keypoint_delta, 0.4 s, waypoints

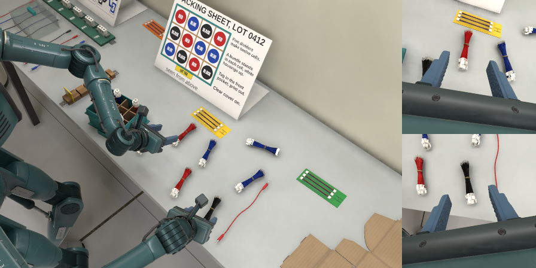R 2 1027 529, 33 72 61, 89 -1 -46, 60. L -109 1036 822, 54 58 61, 75 -2 -66, 60. Base. Camera 1132, 0 78 62, 100 0 0

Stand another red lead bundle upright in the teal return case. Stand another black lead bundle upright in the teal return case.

R502555513517498494481499512 L513546520487500513518498487 B500500500
